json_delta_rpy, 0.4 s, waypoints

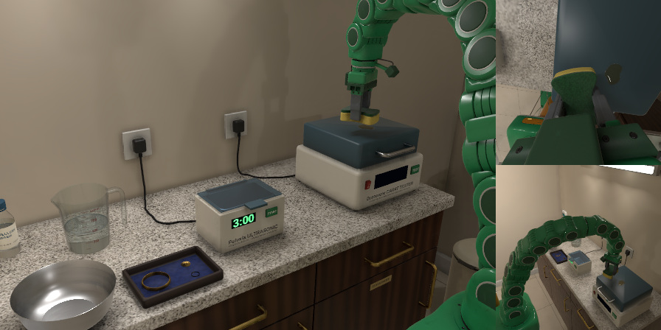R 635 -181 263, -1 1 -100, 36 -93 -1, 46. Camera -263 788 628, 77 -51 -38, -55 -84 0

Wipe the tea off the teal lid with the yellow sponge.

{"arm": {"position": {"x": 28.6, "y": -55.1, "z": -8.0}, "rotation": {"roll": -0.3, "pitch": 0.1, "yaw": -15.4}, "grip": 0.45}}
